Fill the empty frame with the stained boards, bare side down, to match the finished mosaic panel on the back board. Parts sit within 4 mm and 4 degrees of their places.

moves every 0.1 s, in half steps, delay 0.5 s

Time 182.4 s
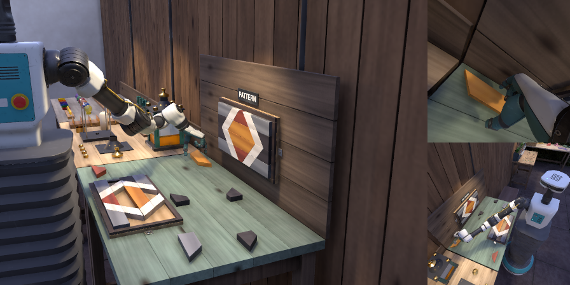C516 R476644724500600500595500532055t515499625i515594625m506544574r490540566l479539560e423586640

R494500495
R487498492
R481494491
R476496488
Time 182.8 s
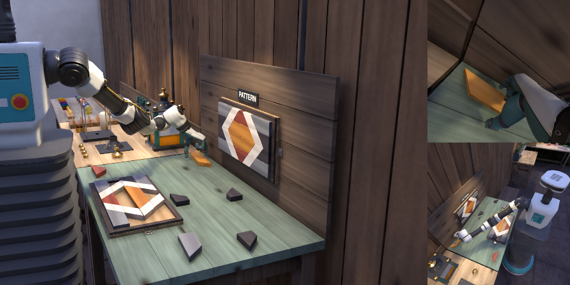C516 R477648724499600500595501532055t515499625i515594625m506544574r490540566l479539560e421585642

R477496489
R484494492
R492480496
R500468497i500499500
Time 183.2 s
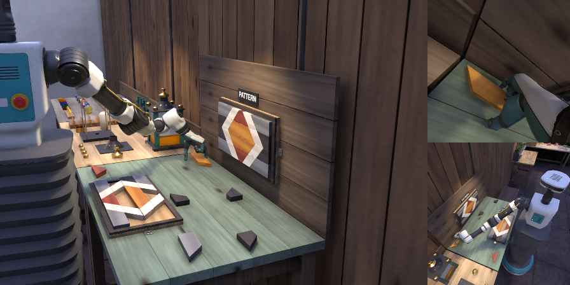C516 R475649723500600500595500532055t515499625i515595625m506544574r490540566l479539560e421587640

R514466502500500497500
R523472505501500494500
R518484504
hold
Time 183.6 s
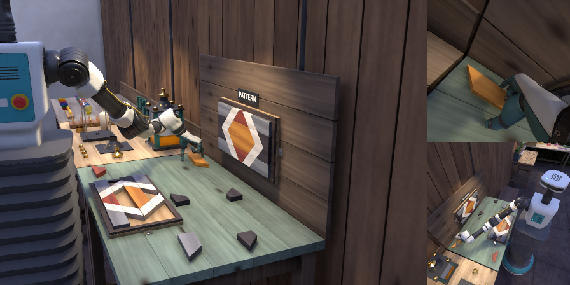C516 R472649722500600500595500532055t515499625i515595625m506544574r490540566l479539560e422589637

R499496498
hold
hold
R499514498502502499500t500504500i500495500
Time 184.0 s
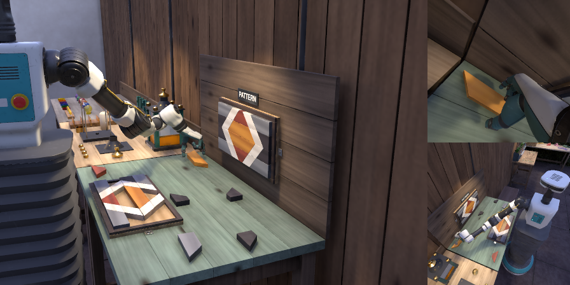C516 R475644723502600501595498532055t515499625i515594625m506544574r490540566l479539560e423587638

R503528500
R502528499i500495500
R500510497502500499500t500503500i500495500
Rt500503500i500494500
Rt500503500i500495500
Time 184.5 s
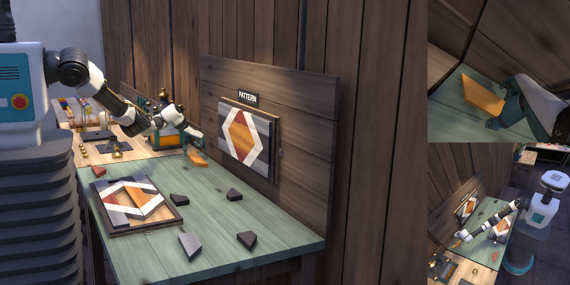C516 R476644723502600501595498532055t515499625i515594625m506544574r490540566l479539560e423587639

Rt500503500i500495500
Rt500503500i500495500
Rt500503500i500495500
Rt500503500i500495500
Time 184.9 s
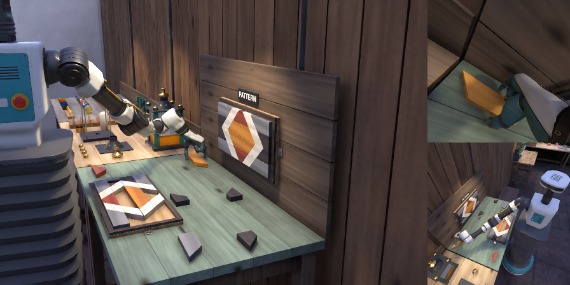C516 R476649724502600501595497531046t515504625i515587625m506544574r490540566l479539560e421587640

Rt500503500i500495500
Rt500503500i500495500
Rt500504500i500495500
Rt500504500i500501500
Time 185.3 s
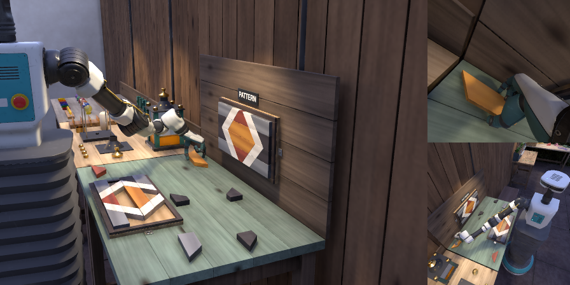C516 R476649724503600502595497531040t515507625i515580625m506544574r490540566l479539560e421587640

Rt500500499i500499500
Rt500508499i500491498m500500499r500500499l500500499
R498488497t501515498i502482496m500500497r500500497l501500497
R498478497t501521497i502478494
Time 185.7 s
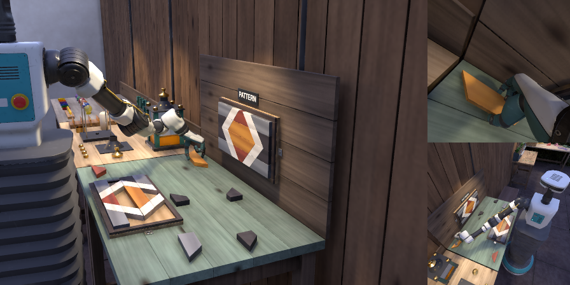C516 R476649724503600502595497531033t515511625i515574625m506544574r490540566l479539560e421587640

R498464497t501522497i502480495m500500497r500500497l501501497
R498454497t501524497i502479495m500500497r500500497l501501497
R492450496t502523496m500500497
R484452494500498500500m500500497r500500497l500500498
R463468492
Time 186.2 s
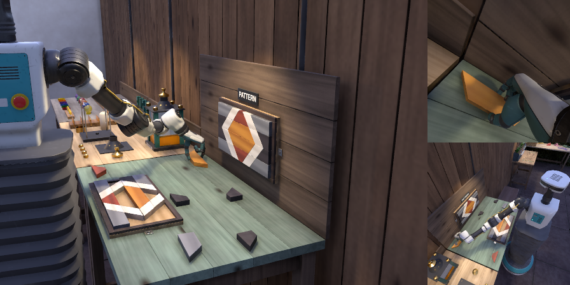C516 R476648724503600502595497531030t515513624i516572625m506544572r490540564l479539558e421587640

R441484490500496500500t501522496i504478494m500500497r500501497l500500498
R416496489500494500500
R396496489500492500500m500500497r500501498l500501498
R385496487500492500500
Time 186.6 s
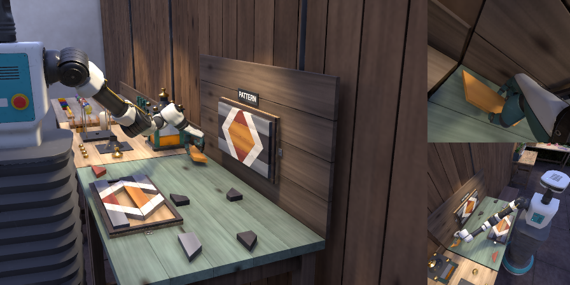C516 R475641724503600502595497531029t515514624i514572625m506544569r490540561l479540554e425588637

R382496486498492501500
R383498485498492501500m500501498r500501499l500501499
R383498485500492500500
R385498487500492500500
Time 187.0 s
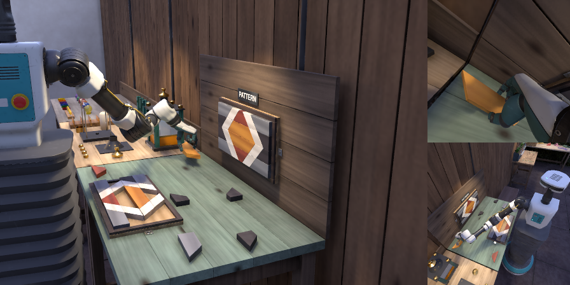C516 R463638722503600502594497534029t515514624i516572625m506544565r490541558l479540552e422594631

R386496486500492500500
R395496487500494500500
R406496489500494500500
R428496493
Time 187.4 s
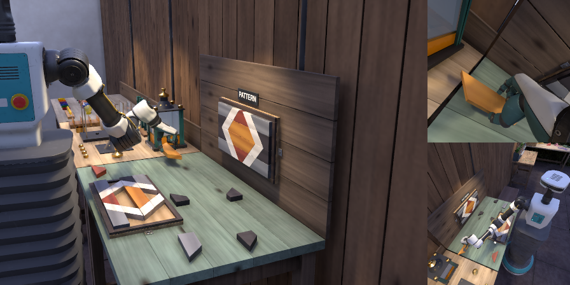C516 R440638720503600502592497539030t515514624i516572625m506544563r490542556l478541551e411601628

R451496493501496502500
R475496496
hold
hold
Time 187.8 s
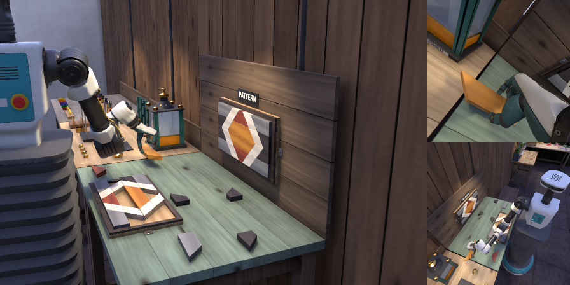C516 R418638717503600502590496543030t515514624i516572625m506545562r490542556l478542551e396606625

hold
hold
hold
B495501498
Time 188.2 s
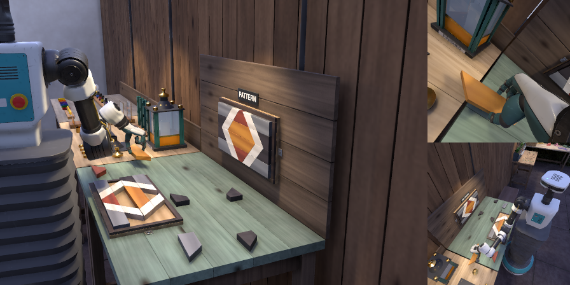C516 R410638716503600502589497545030t515514624i516572625m506545562r490542556l478542551e391607625

B487503496
R500494493500500500500 B478504493
R499492488 B469506490
Rt503522497r499501500 B460508487
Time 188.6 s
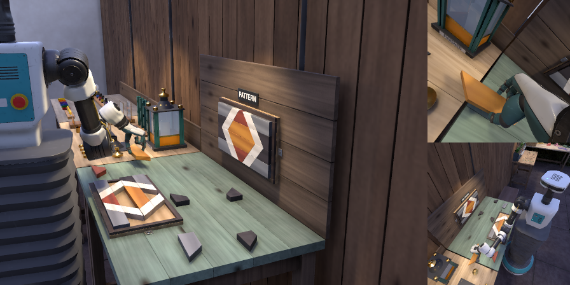C516 R410638716502600502589497545030t515514624i516572625m506545562r490542556l478542551e391606625

B452510484
B445511482
B440513480
B436514479
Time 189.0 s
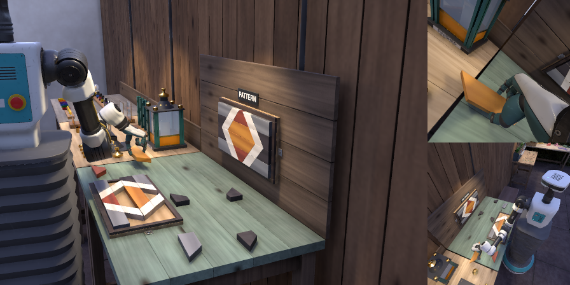C516 R413638707502600502590497544030t515514624i516572625m506545562r490542556l478542551e393607615

B434514478
B431515477
B431515477
B430515477
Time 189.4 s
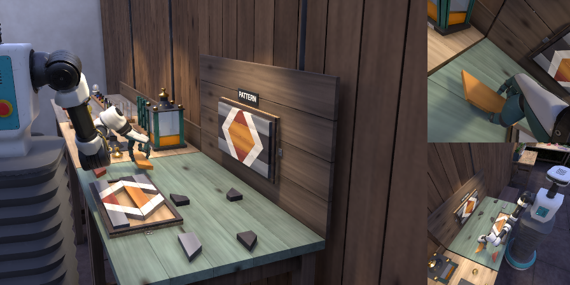C516 R421638680502600502592497539030t516514625i516572625m506545562r490543556l478542551e396607589

B432515477
B436514479
B441513480
B448511483
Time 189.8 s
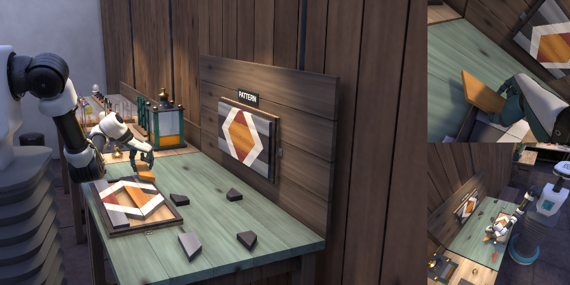C516 R429638645502600502594497533030t516514625i516572625m506545562r490543556l478542551e398607557

B454510484
B461508487
Rt501522496 B470506490
B479504493
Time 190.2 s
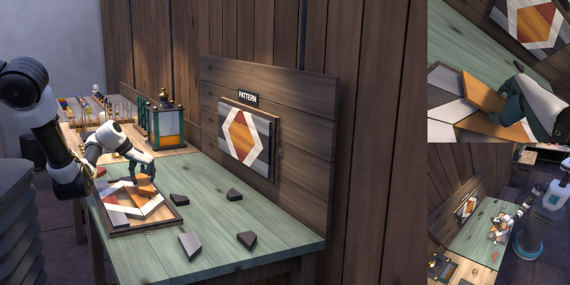C516 R434638611503600502596497527030t516514625i516572625m506545562r490543556l478542551e398606526

B488502496
hold
hold
hold
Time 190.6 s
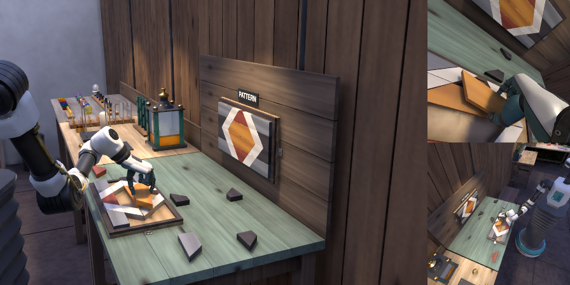C516 R437638590503600502597497523030t516514625i516572625m506545562r490543556l478542551e397606506

hold
hold
hold
R488494504500498500500
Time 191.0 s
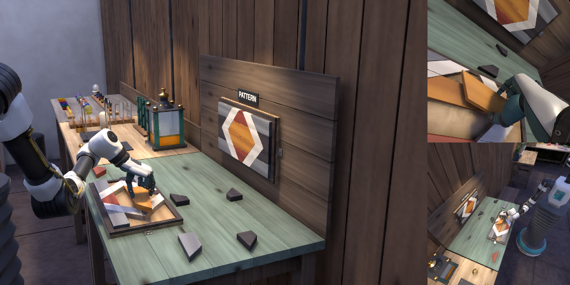C516 R437638587503600502597497522030t516514625i516572625m506545562r490543556l478542551e397606503

R475496513500494500500
R457494526500488500500
R443496534500484500500
R432496539500482500500
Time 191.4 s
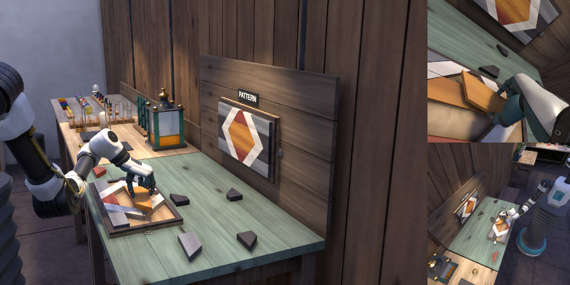C516 R437638587503600502597497522030t516514625i516572625m506545562r490543556l478542551e397606503

R430498540500480500500
R443498531500484500500
R461500521500488500500
R480500510
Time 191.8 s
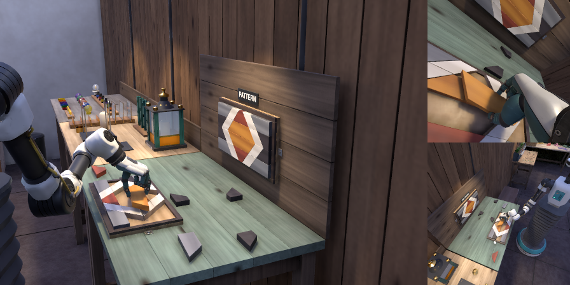C516 R430638592503600502596497529030t516514625i516572625m506545562r490543556l478542551e392606505

hold
hold
hold
hold
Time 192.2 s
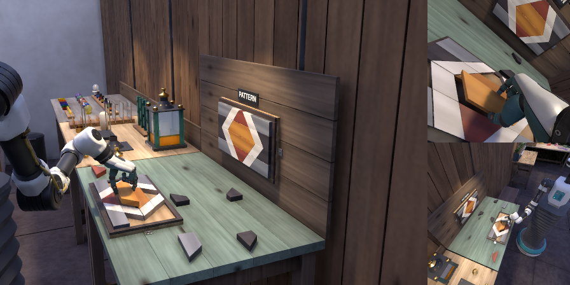C516 R419639598502600501592497539030t516514625i516572625m506545562r490543556l478542551e384605509

R499496498500500497500
R499496498501500494500
R497496500502502489500
R497496500505502486500
R497496500503500488500
R499496498503500490500
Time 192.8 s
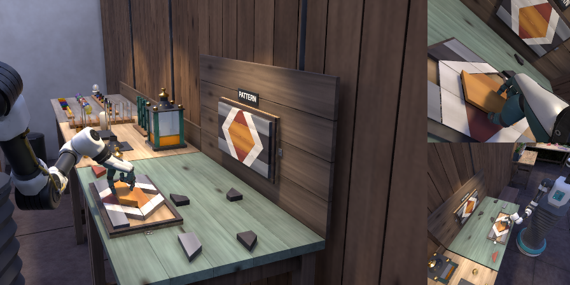C516 R419639599502600501592497540030t516514625i516572625m506545562r490543556l478542551e383604509

R499498498
R499502498
R499506498
R497508500
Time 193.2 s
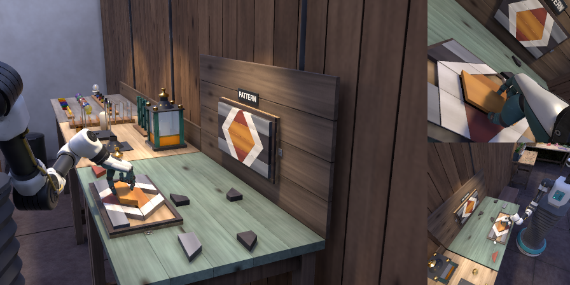C516 R419639599510599503591490539030t516514625i516572625m506545562r490543556l478542551e381605508

R493504497
R490500497
R493498497499500506500
R499498498495500511500
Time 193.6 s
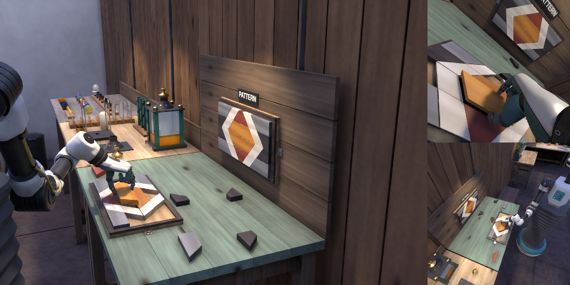C516 R419640599513599504591487539030t516514625i516572625m506545562r490543556l478542551e381605508

R503496500493500515500
R503498500495500514500
R502500499496500508500
hold
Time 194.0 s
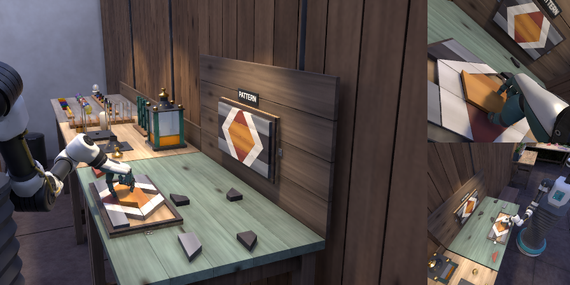C516 R418641599512599504591487539030t516514625i516572625m506545562r490543556l478542551e380605508

R499500498
R500500500
hold
hold
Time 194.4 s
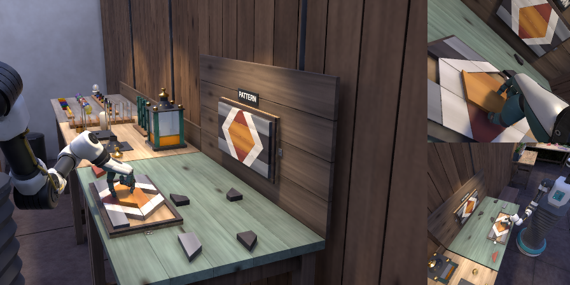C516 R419642600503600500592497539030t516514625i516572625m506545562r490543556l478542551e383604510

hold
hold
hold
hold
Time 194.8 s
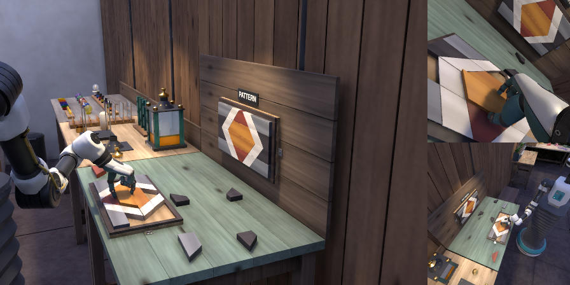C516 R419643600503600500592497539030t516514625i516572625m506545562r490543556l478542551e383604510

R499496498
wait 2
R499496498
hold
Rt500516498i501483496
Rt500506500i500494499
Rt500499500i500501500
Rt501497500i501503500
Rt501496500i501505500
Rt500492500i500513500m500499505r500499502l500499504
R498494497t499496500i499511500m500499506r500498506l500499503
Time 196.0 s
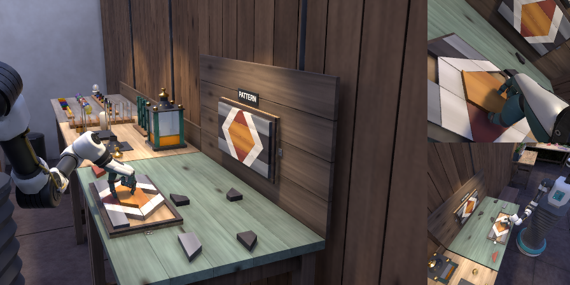C516 R419643600503600500592497539031t515513625i516572625m506545562r490543556l478542551e383604510

R500486497500498500500t499499500i499506500m500500506r500499504l501498505
R505480494500494500500m500500506l500500503
R518482487500484500500m500500506r500500502l500500503
R532490479500472500500l500500503
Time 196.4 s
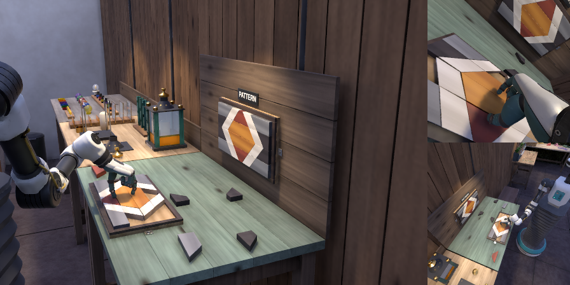C516 R419643600503600500592497539039t516508625i516579626m506544563r490542557l478541551e383604510

R551496471500456500500t500501500r500500502l501500502
R564498462502444499500r500500502
R572498456502434499500r500500502l501500501
R569496453501430502500r500500502
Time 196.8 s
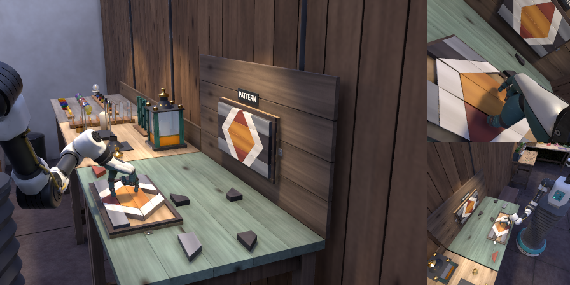C516 R421640599503600500590497544043t515507625i515585626m506544572r490541561l478540556e385605509

R568494451501428502500
R567496449500430500500r500499501l500499501
R563496447500430500500
R560496447501430502500r500499501
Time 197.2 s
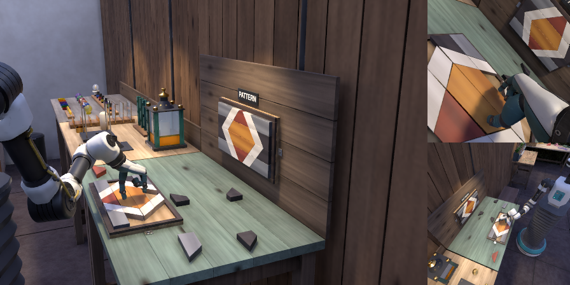C516 R432640592503600501569497572042t515508625i515585626m506544574r490541564l478540558e401608496

R555496446501430502500
R551498448501434502500
R547498449498438501500
R545498453498444501500
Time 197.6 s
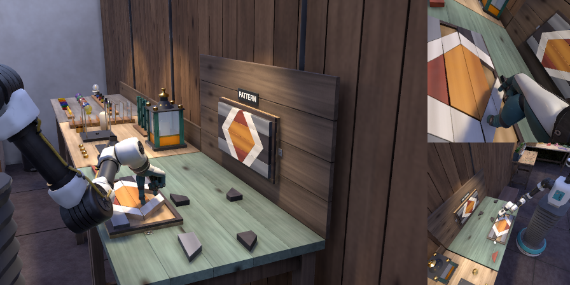C516 R446640583503600502527497596042t515508625i515585626m506544574r490540565l478539560e429600478

R542498452498444501500
R540496449500442500500
R537496449501442502500
R535496443500438503500
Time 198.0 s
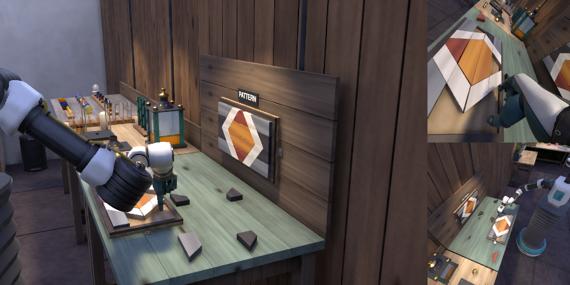C516 R457640572501600503481497598042t515508625i515585626m506544574r490540566l478539560e452578469

R534496438500432503500
R534494434498428501500
R531496431498428501500
R527498429498428501500
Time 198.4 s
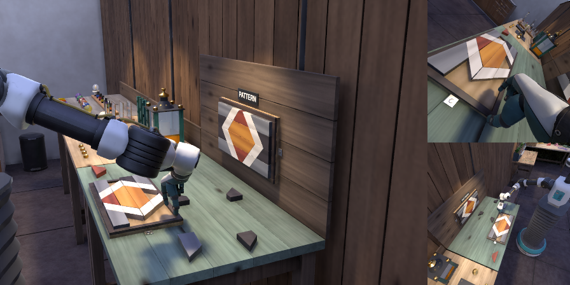C516 R465641562500600503445497584042t515508625i515585626m506544574r490540566l478539560e461563470

R525500425498428501500
R522498425497428500500
R518498423497428500500
R515504428497434500500
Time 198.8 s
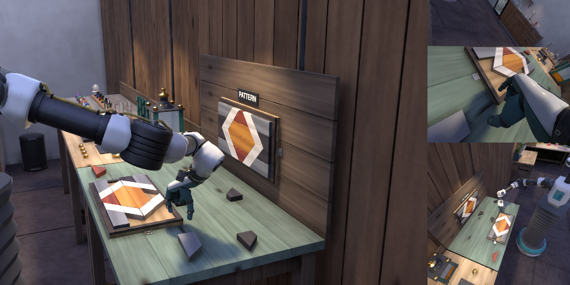C516 R473640550499600503414497550042t515508625i515585626m506544574r490540566l478539560e460563475

R511510433497440500500
R505516449497454500500
R500518463497468500500
R498514480497482500500
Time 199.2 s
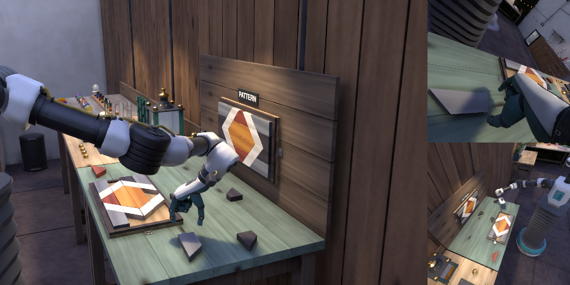C516 R479640536497600502400497504042t515508625i515585626m506544574r490540566l478539560e459566478

hold
R496498498
hold
hold
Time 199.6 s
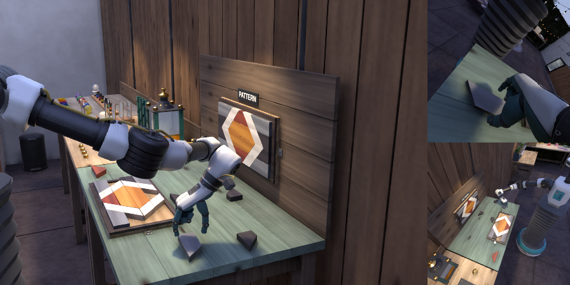C516 R481644526497600501404497471042t515508625i515585626m506544574r490540566l478539560e457569479

R495510496t500502500i500496500
R494524495499502498500
R492522496t500503500i500496500
R494510499i500496500
Rt500502500i500495500
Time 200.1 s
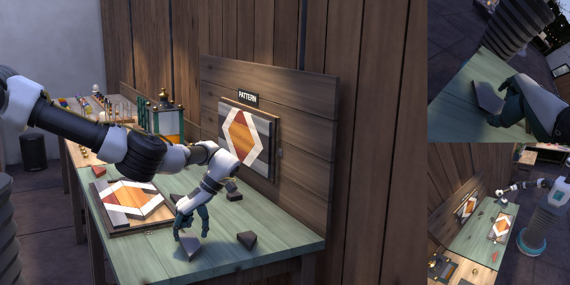C516 R481645524497600500405497468042t515508625i515585626m506544574r490540566l478539560e456570479

Rt500503500i500495500
Ri500495500
Rt500504500i500495500
Ri500494500
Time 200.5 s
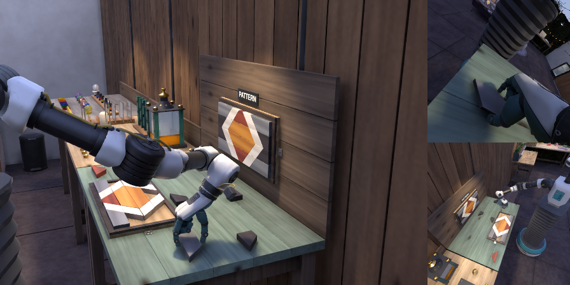C516 R481649524497600499405497469037t515510625i515581626m506544574r490540566l478539560e454573480

R496494498t500504499i500496499
R496488498t501512498i501488497m500500498r500501498l501501498
R498478497t501521496i502481495m500500497r500500497
R499464498t501522496i502479495m500500497l501500497
R497454500t501523496i502478495m500500497r500500497l501500497
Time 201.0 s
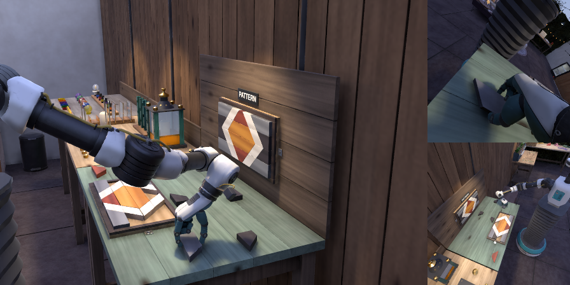C516 R481649524498600499405497469032t515513625i515574626m506544574r490540566l478539560e454574481

R495452506500504500500m500500497r500500497
R494456512500510500500i503478494m500500497r500500497l500500498
R495470528500522500500m500500497r500500497l500500498
R497484547500534500500
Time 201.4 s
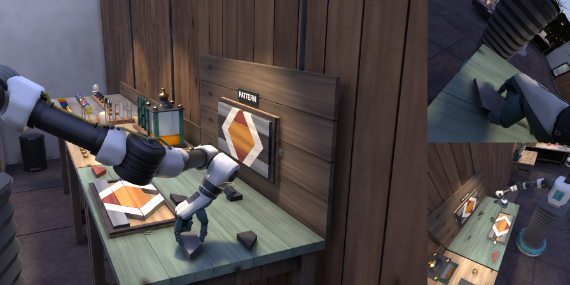C516 R481646524498600499405498469029t515514624i515573625m506544571r490540564l479540558e456571479

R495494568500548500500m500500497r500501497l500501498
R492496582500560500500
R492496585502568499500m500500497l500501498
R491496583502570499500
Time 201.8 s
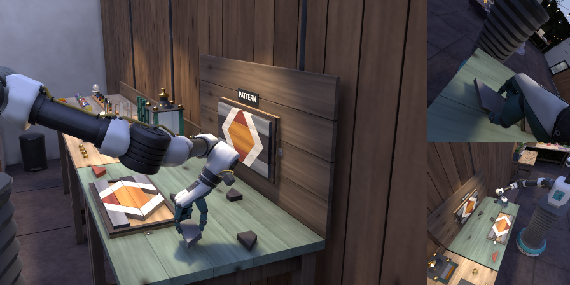C516 R480638527498600499403498476029t515514624i515573625m506544567r490540560l479540555e459565477

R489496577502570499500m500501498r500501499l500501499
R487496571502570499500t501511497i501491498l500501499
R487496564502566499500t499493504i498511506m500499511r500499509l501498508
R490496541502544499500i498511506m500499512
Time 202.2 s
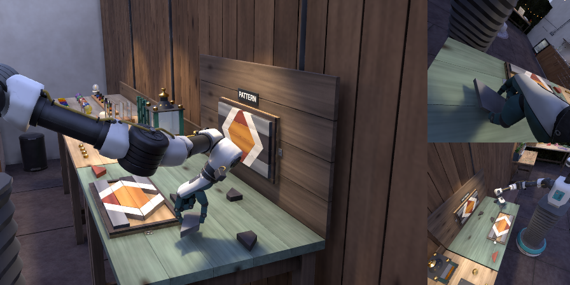C516 R480638542497600500401497513029t515514624i515572625m506544564r490541557l478541552e457569484

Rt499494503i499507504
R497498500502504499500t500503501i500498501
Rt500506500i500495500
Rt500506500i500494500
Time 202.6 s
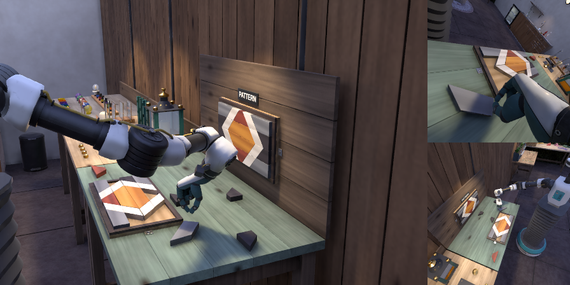C516 R478638556498600501418498557000t516537621i517552622m506544565r490541559l478541553e457569482

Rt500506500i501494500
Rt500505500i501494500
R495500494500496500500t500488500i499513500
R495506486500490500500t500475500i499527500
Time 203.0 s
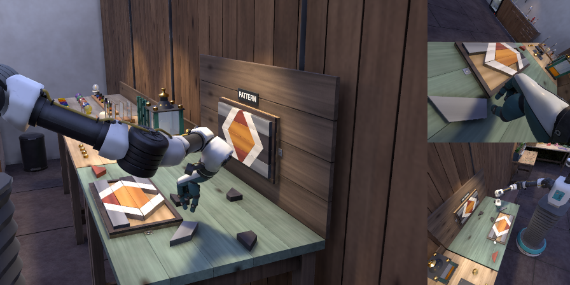C516 R478638559498600502423497564003t515533625i516558626m506544574r490540566l479539560e457568481

R494510475500478500500t500471500i499531499
R494512460500464500500
R491508450500454500500
R490502445500450500500
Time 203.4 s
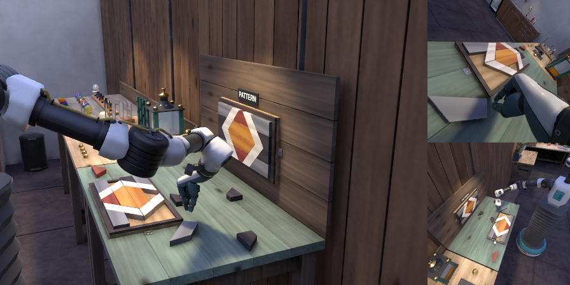C516 R478638558498600502423497563000t515536625i516555626m506544574r490540566l479539560e457568480

R491496450497456500500
R494496460497466500500
R492496476500480500500
R495496489500490500500
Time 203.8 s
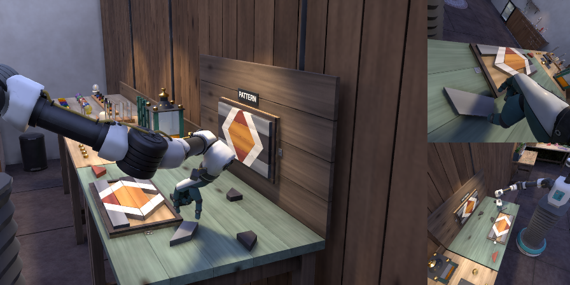C516 R477641552498600502411497545041t515508625i515585625m506544574r490540566l479539560e456570482

hold
hold
hold
hold
